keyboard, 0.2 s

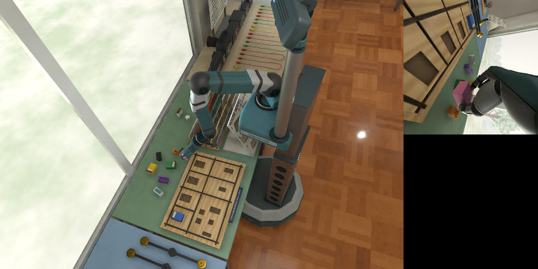R -265 1329 795, -49 79 37, -60 0 -80, 20, tips 15 23 124, 15 72 125, 6 45 63. Base. Camera 2203, -10 82 57, 99 12 0

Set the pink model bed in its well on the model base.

> d15 f7 s51 q6 x15
